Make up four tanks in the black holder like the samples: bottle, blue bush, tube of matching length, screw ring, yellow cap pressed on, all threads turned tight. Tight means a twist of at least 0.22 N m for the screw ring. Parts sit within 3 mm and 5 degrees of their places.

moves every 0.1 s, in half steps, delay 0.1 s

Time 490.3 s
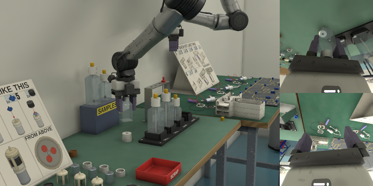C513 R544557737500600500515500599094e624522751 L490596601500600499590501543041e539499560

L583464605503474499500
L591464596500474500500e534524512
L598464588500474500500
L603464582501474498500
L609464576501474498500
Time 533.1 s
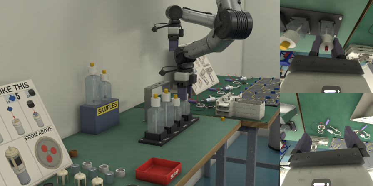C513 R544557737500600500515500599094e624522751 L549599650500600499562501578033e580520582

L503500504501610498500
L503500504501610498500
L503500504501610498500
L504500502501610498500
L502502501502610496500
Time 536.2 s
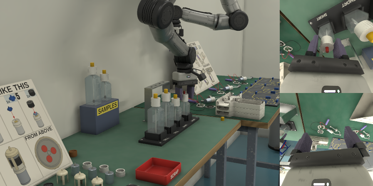C513 R544557737500600500515500599094e624522751 L549599650499600499410499456044e517508590

L502442501
L519436499500478500500
L548458499500444500500
L574488502501420498500
L580512503501410498500
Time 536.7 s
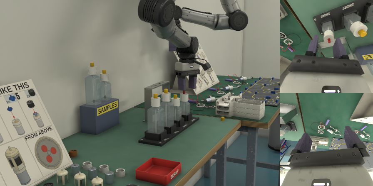C513 R544557737500600500515500599094e624522751 L553588650500600499420499440044e519507585

L577526501500408500500
L578530500499408502500
L579532502499408502500
L576536503502408501500
L570544502502410501500
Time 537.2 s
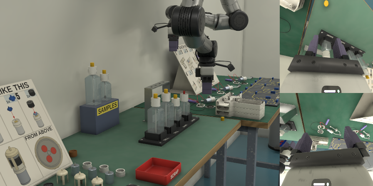C513 R544557737500600500515500599094e624522751 L574594651501600499492499400044e546517581

L564554501502412501500
L551560503502436501500
L534564500500472500500
L513548501
hold
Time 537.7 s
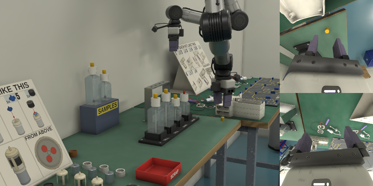C513 R544557737500600500515500599094e624522751 L589609651500600500552500415044e568521584

L500502500
L501500498
L500500500500500500485
L500518500
L500546500
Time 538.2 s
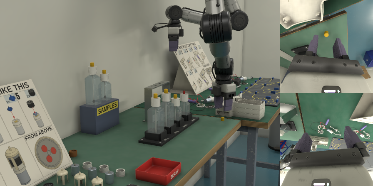C513 R544557737500600500515500599094e624522751 L590612651500600500552500415044e568522585

L500556500
L500546500
L499528497
hold
hold
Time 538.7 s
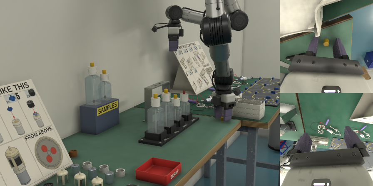C513 R544557737500600500515500599094e624522751 L590623651500600500552500415044e570524591

hold
hold
hold
L500500500500500500471
hold
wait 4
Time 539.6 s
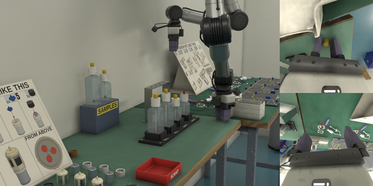C513 R544557737500600500515500599094e624522751 L590623651500600500552500415028e569524591

hold
hold
L498492499
L491460500
L475428500e475482459
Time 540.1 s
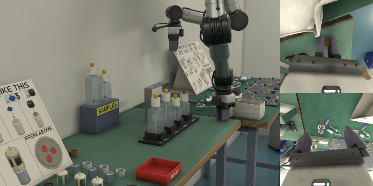C513 R544557737500600500515500599094e624522751 L589622651500600500552500415014e569524591

L445412500e455476453
L416412499
L402414499
L398416499
L395420499
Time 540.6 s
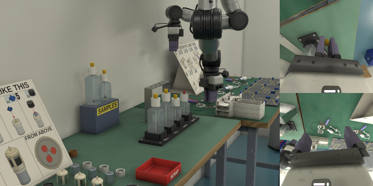C513 R544557737500600500515500599094e624522751 L574601651500600500552500415014e558518579

L397430500
L413458500
L436486499
L468498500
L488500500
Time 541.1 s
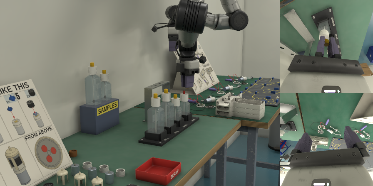C513 R544557737500600500515500599094e624522751 L551587650500600500552500415014e545512574

hold
hold
L498508499
L496516498
L498526499
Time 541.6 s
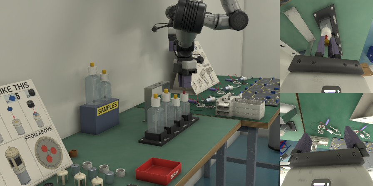C513 R544557737500600500515500599094e624522751 L548587650500600500552500415014e544512574

L500530500
L500528500
L500522500
L501516498
hold
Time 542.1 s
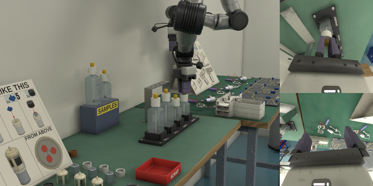C513 R544557737500600500515500599094e624522751 L548593650500600500552500415014e544513576

hold
L501500503
hold
hold
hold
hold
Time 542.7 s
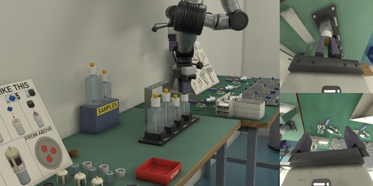C513 R544557737500600500515500599094e624522751 L548593651500600500552500415014e544513576

hold
hold
hold
hold
L500500500500500500526
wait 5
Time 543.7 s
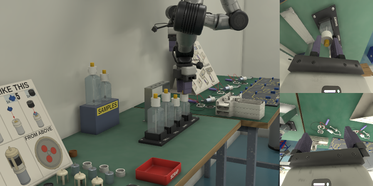C513 R544557737500600500515500599094e624522751 L548593651500600500552500415030e544513576

hold
hold
L503484499
L507458495
L522432485
L547414473
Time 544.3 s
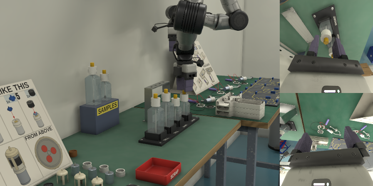C513 R544557737500600500515500599094e624522751 L549589650500600500552500415040e544512574

L561416468
L555434471
L536458481
L516482491
L505496498
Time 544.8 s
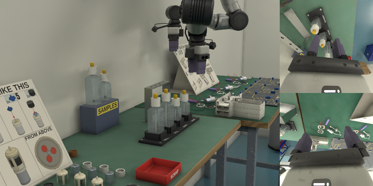C513 R544557737500600500515500599094e624522751 L560571644500600500552500415040e549506564

hold
hold
hold
hold
hold
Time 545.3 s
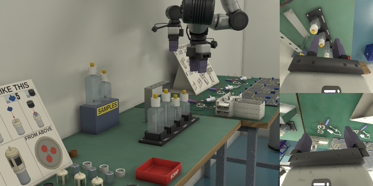C513 R544557737500600500515500599094e624522751 L561570643500600500552500415040e550506564

hold
hold
hold
hold
hold
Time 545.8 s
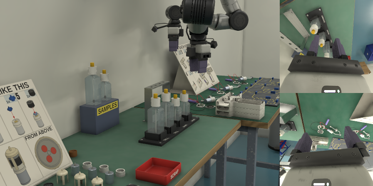C513 R544557737500600500515500599094e624522751 L561570643500600500552500415040e550506564

done
